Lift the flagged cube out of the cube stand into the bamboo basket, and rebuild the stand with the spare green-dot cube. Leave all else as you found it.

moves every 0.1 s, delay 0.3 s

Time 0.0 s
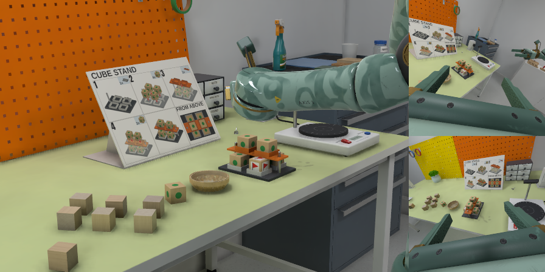C515 R616556648410531529530498595110e698518571 L532554549515514598599490487110e577527449

hold
B502499498
B507495494
B514490488
B520486481
B526482476
B531478472
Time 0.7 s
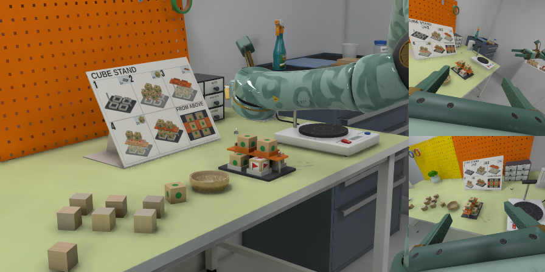C515 R618556651410531531532498595110e697518573 L532554553516514598598490485110e574527453

B535476469
B536475467
B537474466
B536474467
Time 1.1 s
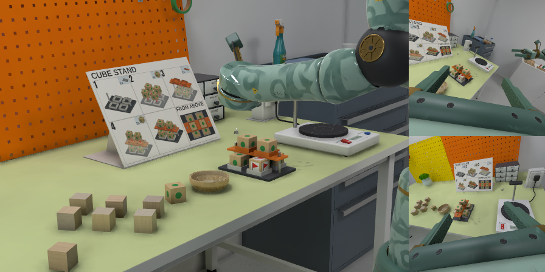C515 R622556663412531537538498592110e696518578 L530554571523514596597490479110e567527466

B534476469
B530479473
B524483478
B518488484
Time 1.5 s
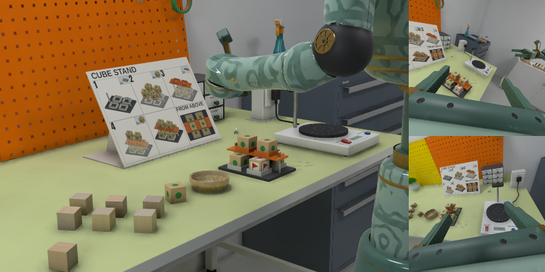C515 R629556680416532545547499588110e696518588 L529554598532514594595490469110e556527489

B511493490
hold
hold
hold
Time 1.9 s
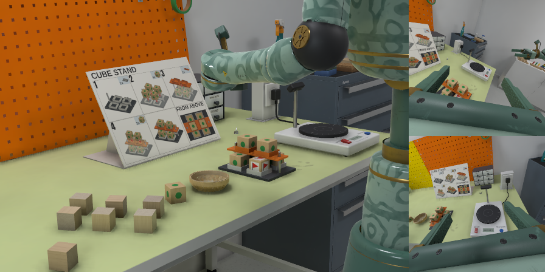C515 R635556691419532550552499585110e696518596 L530554614538514592593490464110e549527507

hold
hold
R500501500 L500501501
R500505499e509500504 L500506500e488501494
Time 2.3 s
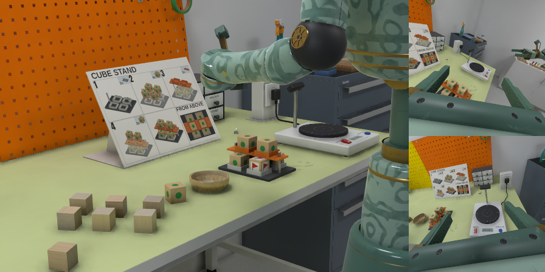C515 R635556690419531550552498585110e696518596 L530554614538514592593490464110e549527507

R500514499e516504508 L500514499e479506489
R500522500e515511509 L499522499e478512489
R500527501e509516508 L500526500e482516493
R500527500e506517506 L500526500e486517496
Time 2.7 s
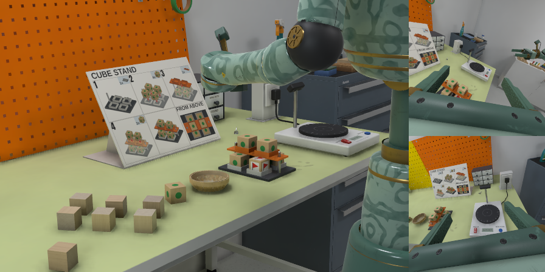C515 R635559690419531550552498585110e699518597 L530557614538514592593490464110e545528505

R500523500e505517504 L500523500e489517497
R500520500e505516504 L500521500e490517497
R500519500e505516504 L499520500e490516496
R500516500e507514503 L500516500e489515495
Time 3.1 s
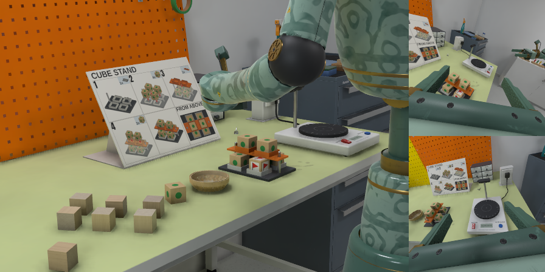C515 R635569690419532550552499585110e701523599 L530567614538514592593490463110e540533503

R500508500e507508503 L500508500e489509494
Re505502502
hold
hold
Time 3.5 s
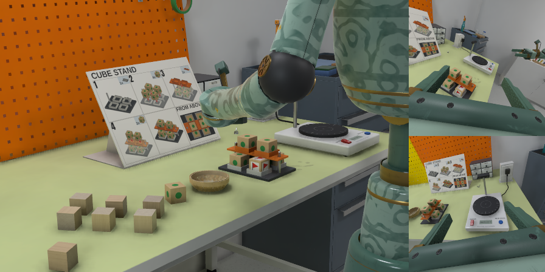C515 R635576690419532550552498585110e704530601 L530574614538514592593490464110e536540501

hold
R491501499498502501460
R481503497495504501460
R468505494492506501476
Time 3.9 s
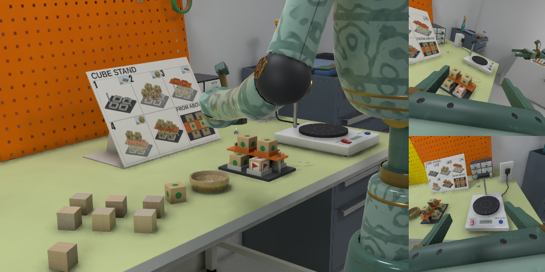C515 R635576690419532550552498585110e705530601 L530574614538514592593490463110e534541501

R460507492490506501500
R458508490491505500500
R461509488493502499500
R462512485495501498500e500483571
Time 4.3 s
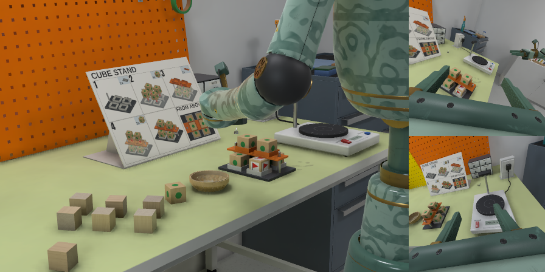C515 R623578688422535552558508581069e707529608 L530574614538514592593490463110e534541501

R461517484496501497500
R457518482496500495500
R453517481496499494500
R452517481495500493500
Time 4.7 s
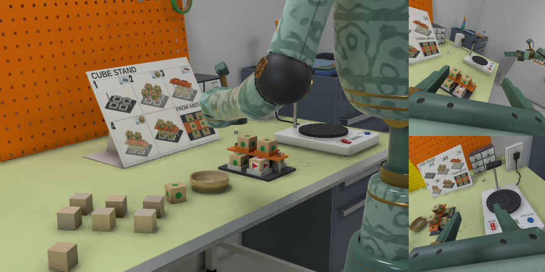C515 R609582684424540552561512579069e709523629 L530574614538514592593490463110e534541501

R451516480495500493500
R451514480495500492500
R450512480495500492500
R450511480495500491500
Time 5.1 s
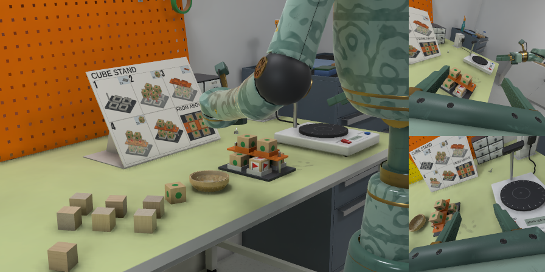C515 R587590675429550550562511577069e692533643 L530574614538514592593490463110e534541501

R450511480495500491500
R451510479495500490500
R451509478496500490500
R452509478496501490500
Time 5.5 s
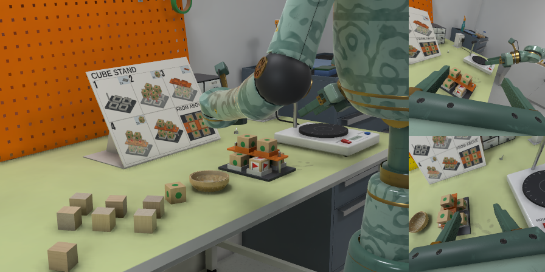C515 R568595668435560547564509577069e676540645 L530574614538514592593490463110e534541501

R454509479496501490500
R464509482497501492500
R474509487498501493500
R486507492
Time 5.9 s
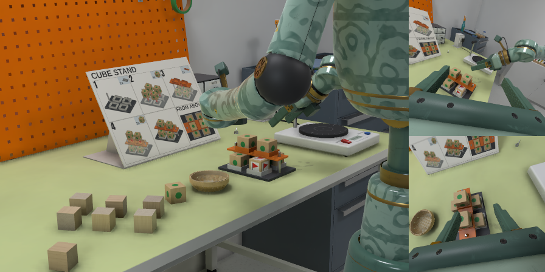C515 R548599659445571544565504576069e652546643 L530574614538514592593490463110e534541501

R492503496499500498500
hold
hold
hold
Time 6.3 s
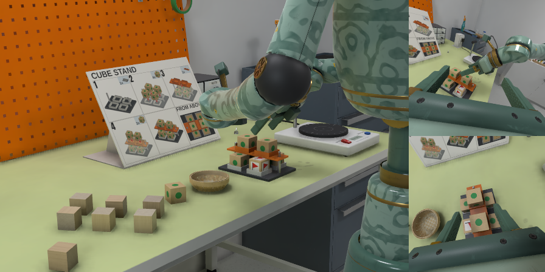C515 R538603654451576543566500575069e635546638 L530574614538514592593490463110e534541501

hold
R496507503
R492516507e488498499
R489523510
R489525510
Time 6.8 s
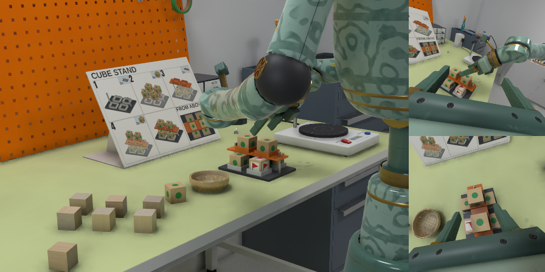C515 R538602654451577542566500575069e635546638 L530574614538514592593490463110e534541501

R492523507
R495518503
R498513501
R500508500
